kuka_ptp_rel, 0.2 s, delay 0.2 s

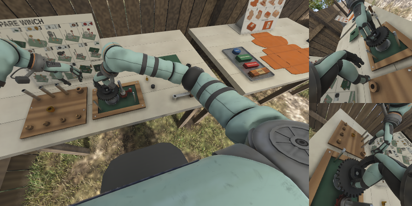R joints 72 21 -52 92 83 -84 39, 479 101 99, -2 0 -100, 47 88 -1, 41, tips 12 12 104, 20 66 105, 5 66 105. L joints 55 56 -29 87 120 -93 -12, 548 237 116, 0 0 -100, -35 94 0, 34, tips 13 -16 105, 20 -63 106, 5 -63 105. Torso joints 241. Base. Camera 130 -19 499, 47 -17 -87, -28 -96 4

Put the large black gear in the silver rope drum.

R: PTP_REL {A1 -0.62, A2 -0.32, A3 -0.47, A4 -0.20, A5 -1.35, A6 0.51, A7 0.63}
R: GRIP(25.9)
L: GRIP(34.2)
